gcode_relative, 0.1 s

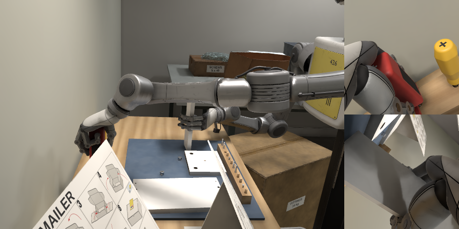R 606 -142 127, 99 -16 4, 16 99 1, 23, tips 15 27 131, 25 72 133, 7 61 133, -10 69 129. L 905 157 150, 1 -8 -100, -100 7 -1, 35, tips 14 -25 134, 25 -76 135, 7 -76 135, -11 -45 63. Base. Camera 805 1023 590, -13 -93 -35, -99 12 6

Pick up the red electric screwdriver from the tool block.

T1 G91 G1 X0.0 Y0.0 Z0.0 A0.0 B0.0 C0.0 S7.2
T2 G91 G1 X0.0 Y0.7 Z2.6 A0.0 B0.0 C0.0 S20.9
